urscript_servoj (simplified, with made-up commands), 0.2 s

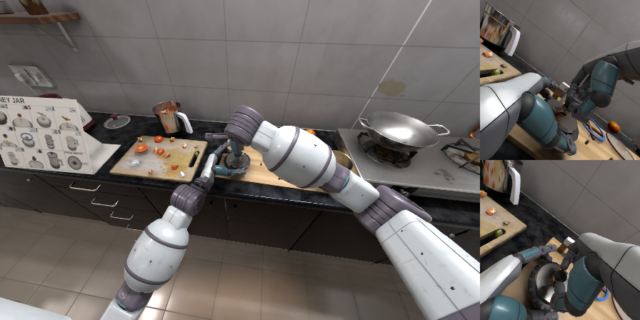R joints 82 19 -64 112 27 -97 62, 677 104 73, 0 0 -100, 99 15 0, 16, tips 24 33 133, 26 83 136, 8 54 93. L joints 19 17 -9 125 15 -33 74, 663 110 41, 55 -77 -31, -83 -54 -13, 118, tips 24 -3 155, 38 -152 142, 7 -131 154. Torso joints 441. Base. Head 10 47. Camera 213 13 546, 67 12 -73, 17 -99 0
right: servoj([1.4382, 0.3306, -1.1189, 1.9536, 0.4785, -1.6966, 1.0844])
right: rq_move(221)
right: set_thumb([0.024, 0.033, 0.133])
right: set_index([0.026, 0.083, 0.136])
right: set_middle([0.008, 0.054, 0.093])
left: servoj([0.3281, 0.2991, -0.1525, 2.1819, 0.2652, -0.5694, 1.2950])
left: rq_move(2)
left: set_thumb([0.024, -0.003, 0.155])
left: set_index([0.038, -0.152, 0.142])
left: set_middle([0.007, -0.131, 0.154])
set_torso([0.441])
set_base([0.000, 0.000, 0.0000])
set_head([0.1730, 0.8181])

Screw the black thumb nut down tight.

right: rq_move(239)
right: set_thumb([0.024, 0.040, 0.133])
right: set_index([0.027, 0.076, 0.136])
right: set_middle([0.009, 0.054, 0.093])
left: servoj([0.3279, 0.2984, -0.1513, 2.1820, 0.2655, -0.5718, 1.2964])
left: rq_move(35)
left: set_thumb([0.021, -0.028, 0.155])
left: set_index([0.037, -0.152, 0.142])
left: set_middle([0.007, -0.107, 0.155])
set_base([0.000, 0.000, -0.0001])
